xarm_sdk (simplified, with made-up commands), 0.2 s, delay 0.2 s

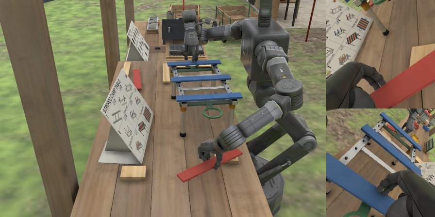R 347 -96 1042, 1 -6 -100, -9 99 -6, 58, tips 15 10 125, 23 83 126, 6 83 126, -10 40 64, -21 39 56. L 330 628 880, 1 -2 -100, -54 84 -3, 40, tips 15 -18 124, 24 -73 125, 7 -73 125, -10 -43 56, -22 -42 51. Base. Camera 507 1628 1717, 1 -86 -51, -100 0 -1
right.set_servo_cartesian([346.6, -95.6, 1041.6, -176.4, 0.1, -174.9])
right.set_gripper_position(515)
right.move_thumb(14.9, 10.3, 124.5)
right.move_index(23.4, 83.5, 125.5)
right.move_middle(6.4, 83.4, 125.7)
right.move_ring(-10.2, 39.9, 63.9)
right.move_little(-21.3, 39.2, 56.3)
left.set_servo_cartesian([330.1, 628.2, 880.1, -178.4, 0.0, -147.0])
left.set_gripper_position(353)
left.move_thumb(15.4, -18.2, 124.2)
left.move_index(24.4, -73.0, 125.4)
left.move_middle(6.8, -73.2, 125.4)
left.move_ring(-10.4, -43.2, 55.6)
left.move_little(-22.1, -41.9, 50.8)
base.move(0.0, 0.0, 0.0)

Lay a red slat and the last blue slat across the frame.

right.set_servo_cartesian([347.2, -106.8, 1040.0, -174.0, -0.1, -174.7])
right.set_gripper_position(520)
right.move_thumb(14.9, 10.0, 124.5)
right.move_index(23.4, 83.8, 125.5)
right.move_middle(6.4, 83.6, 125.7)
right.move_ring(-10.2, 39.9, 65.8)
right.move_little(-21.5, 39.2, 58.8)
left.set_servo_cartesian([329.9, 628.0, 880.5, -178.4, -0.1, -147.0])
left.set_gripper_position(223)
left.move_thumb(17.0, -36.1, 120.4)
left.move_index(22.5, -64.6, 124.2)
left.move_middle(6.0, -64.7, 123.0)
left.move_ring(-10.7, -43.6, 55.4)
left.move_little(-21.6, -41.9, 50.7)
